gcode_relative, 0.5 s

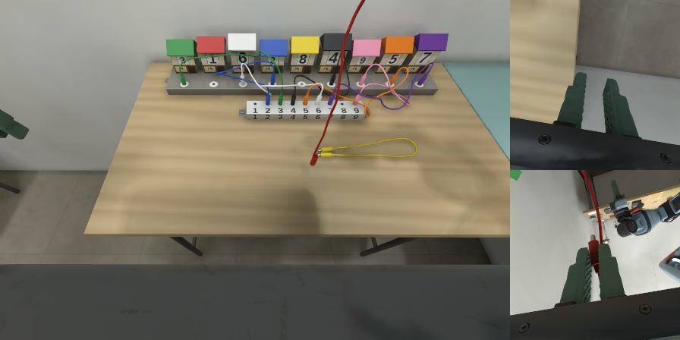R 471 -162 476, 9 88 -47, -99 10 1, 10. L 435 391 183, 8 0 -100, 8 100 0, 20. Base. Head 0 60. Camera 212 0 445, 50 0 -87, 0 -100 0

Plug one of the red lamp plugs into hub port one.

T1 G91 G1 X-26.3 Y77.1 Z-10.7 A0.1 B0.0 C-1.1 S0.0
